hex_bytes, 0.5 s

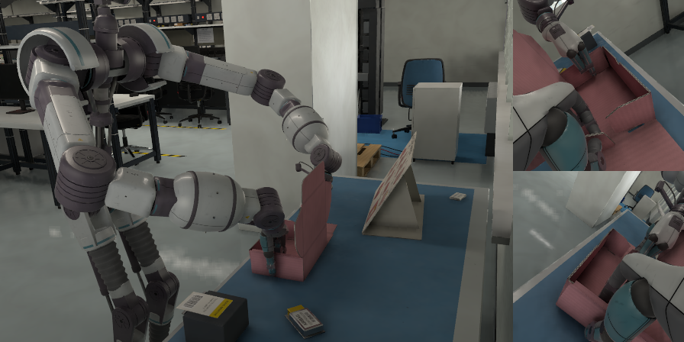R 15 683 1240, 1 100 -2, 31 2 95, 10, tips 22 31 155, 25 68 153, 9 56 73. L 141 678 1433, -1 100 1, 39 0 92, 0, tips 23 -47 131, 28 -66 135, 9 -56 78. Base. Camera 714, -2 30 95, 100 6 0

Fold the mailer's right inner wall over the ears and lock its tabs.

7F67FA75B9007F6862FFF8228F179582771678A8017F0812800800800800800800FFF80181780F8017E2812800800800800800800
